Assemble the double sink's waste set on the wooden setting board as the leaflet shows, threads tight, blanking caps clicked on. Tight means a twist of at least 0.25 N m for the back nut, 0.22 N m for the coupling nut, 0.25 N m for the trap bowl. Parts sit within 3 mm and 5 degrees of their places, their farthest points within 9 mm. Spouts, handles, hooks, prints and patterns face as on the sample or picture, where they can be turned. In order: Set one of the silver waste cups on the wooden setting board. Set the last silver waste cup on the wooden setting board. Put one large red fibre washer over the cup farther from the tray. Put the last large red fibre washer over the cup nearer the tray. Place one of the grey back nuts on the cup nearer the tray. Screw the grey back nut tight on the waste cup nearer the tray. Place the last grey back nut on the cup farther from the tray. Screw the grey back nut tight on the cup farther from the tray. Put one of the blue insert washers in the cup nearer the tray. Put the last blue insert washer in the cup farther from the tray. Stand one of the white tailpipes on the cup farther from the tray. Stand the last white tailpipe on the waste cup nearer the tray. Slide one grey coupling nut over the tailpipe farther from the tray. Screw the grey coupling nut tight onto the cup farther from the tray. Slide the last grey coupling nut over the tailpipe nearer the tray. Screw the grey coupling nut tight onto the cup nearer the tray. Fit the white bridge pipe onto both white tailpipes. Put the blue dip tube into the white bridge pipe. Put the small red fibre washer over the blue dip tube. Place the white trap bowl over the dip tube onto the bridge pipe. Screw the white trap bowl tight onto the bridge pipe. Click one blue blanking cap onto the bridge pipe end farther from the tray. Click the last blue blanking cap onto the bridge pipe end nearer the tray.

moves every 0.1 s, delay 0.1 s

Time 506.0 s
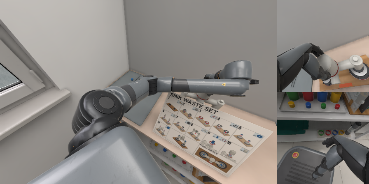C546 R539746239448585508578543546096t517487622i529606623m506607625r482607621e536623173 L608599354500600500461500408061t517491624i527414625m506413624r487459565e508577342 E554546

L499504500501548501500t502474496r500500497
L500504500501549501500t501479497i499512499m500512498
L500504500500549501500t501483499i499510500m500510499r500500497
L500505501499547501500t501486499i499507500m500508499r500500497
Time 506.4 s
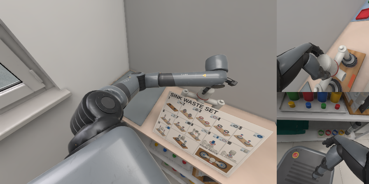C546 R540746239448585508578543546096t517487622i529606623m506607625r482607621e536623173 L608599354499600501410500457061t517491623i527414625m506414624r487459561e498575347 E554546

L500504501499534500500t500490500i500505500m500506500
L500504500499516500500t497493500i500504500m500505500r500499497
L501500501500495500500t495493500
L501500501t494492500
